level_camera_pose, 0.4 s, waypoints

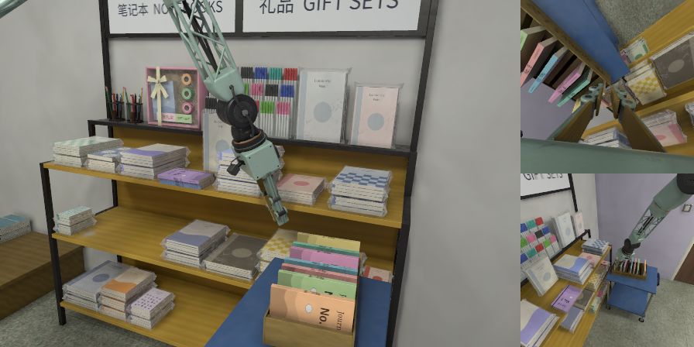R 69 388 1004, 37 90 21, -40 -5 91, 21. Base. Camera 590, 1 26 97, 100 -4 0
R517597501537590521460495591021 B500500500

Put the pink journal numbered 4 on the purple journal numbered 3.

R536599485516598507502492600021
